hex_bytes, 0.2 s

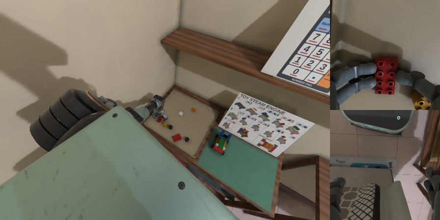R 274 997 -264, 0 100 0, 48 0 87, 126, tips 0 -75 146, 12 74 147, -12 74 147. L -43 881 511, 0 100 0, 92 0 -38, 26, tips 0 23 129, 12 -20 130, -12 -20 130. Base. Head 44 56. Camera 1685, 0 83 56, 100 0 0

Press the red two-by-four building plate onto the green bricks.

8008008008008008000008008008008008008008008008007FF804757800800800E9E800800800800800800800800800800800800800800
